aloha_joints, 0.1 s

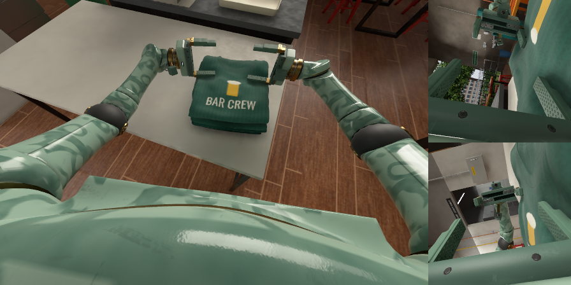R joints 63 23 -52 51 -59 75 -28, 631 -67 134, 13 99 -4, 1 -4 -100, 108. L joints 56 17 -28 52 144 -85 25, 633 84 134, 15 -99 -3, 0 3 -100, 108. Torso joints 275. Base. Head 8 66. Camera 148 8 487, 41 6 -91, 14 -99 0
[0.972, 0.302, -0.481, 0.904, 2.513, -1.488, 0.443, 0.98, 1.104, 0.405, -0.912, 0.898, -1.035, 1.311, -0.480, 0.98, 0.275, 0.000, 0.000, 0.000, 0.141, 1.150]

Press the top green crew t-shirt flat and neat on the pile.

[0.974, 0.291, -0.479, 0.866, 2.519, -1.504, 0.428, 1.00, 1.106, 0.389, -0.918, 0.856, -1.038, 1.331, -0.502, 1.00, 0.274, 0.000, 0.000, 0.000, 0.141, 1.150]
